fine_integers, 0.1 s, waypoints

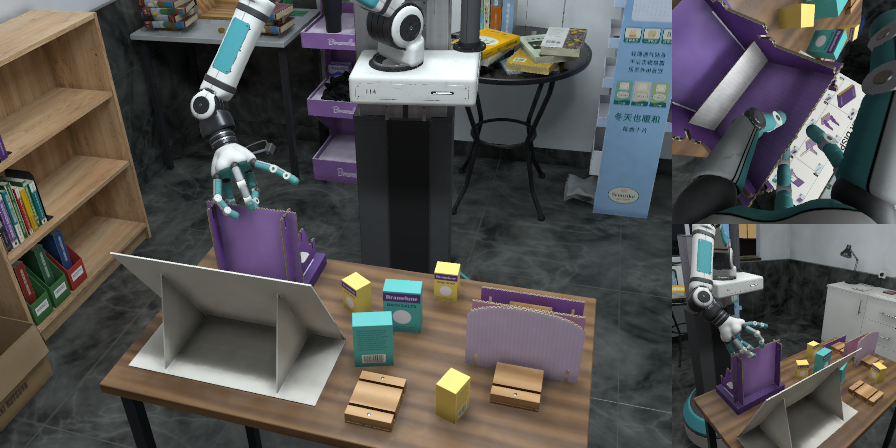R 591 -256 217, 52 46 -72, 86 -29 43, 42, tips 0 -10 146, 110 -36 130, 22 31 147, -23 31 147, -35 -11 147. Base. Camera 1863 261 1035, -81 -21 -54, -21 98 -6
59135,-25570,21741,-22174,-18581,-11648,4184,0,-966,14627,11041,-3613,13001,2250,3142,14707,-2270,3103,14657,-3517,-1142,14671,0,0,0

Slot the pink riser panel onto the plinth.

58592,-27008,24747,-22217,-18550,-11680,4230,0,-1006,14610,11143,-3648,12900,2266,3148,14702,-2206,3164,14820,-3569,-1138,14677,41,-10,1
